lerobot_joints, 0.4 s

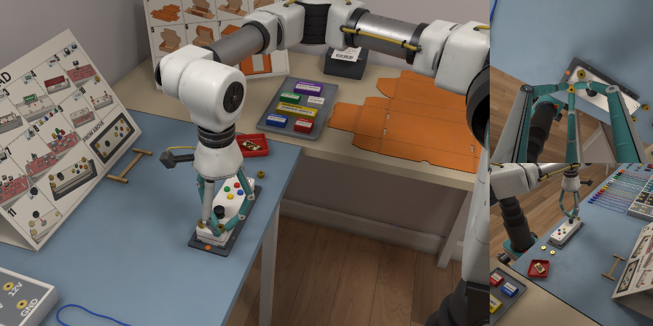R joints 97 21 -90 99 -90 90 -16, 473 41 850, 0 1 -100, 7 -100 -1, 12, tips 0 -12 198, 12 6 198, -11 7 199. Torso joints 255. Base. Camera 197 564 1470, 31 -72 -62, -92 -40 1
{"j1.pos": 97.0, "j2.pos": 21.5, "j3.pos": -89.9, "j4.pos": 99.1, "j5.pos": -90.1, "j6.pos": 89.9, "j7.pos": -16.3, "grip.pos": 7, "thumb_x.pos": 0.0, "thumb_y.pos": -12.2, "thumb_z.pos": 198.3, "index_x.pos": 11.5, "index_y.pos": 5.8, "index_z.pos": 198.5, "middle_x.pos": -10.7, "middle_y.pos": 6.7, "middle_z.pos": 198.5, "t1.pos": 255.2, "forward.pos": 0.0, "left.pos": 0.0, "turn_left.pos": 0.0}

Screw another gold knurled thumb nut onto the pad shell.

{"j1.pos": 97.0, "j2.pos": 21.5, "j3.pos": -89.8, "j4.pos": 99.3, "j5.pos": -90.2, "j6.pos": 89.9, "j7.pos": 52.6, "grip.pos": 0, "thumb_x.pos": 0.0, "thumb_y.pos": -4.4, "thumb_z.pos": 195.6, "index_x.pos": -1.1, "index_y.pos": 1.2, "index_z.pos": 194.2, "middle_x.pos": -0.2, "middle_y.pos": -0.4, "middle_z.pos": 194.2, "t1.pos": 255.2, "forward.pos": 0.0, "left.pos": 0.1, "turn_left.pos": 0.0}
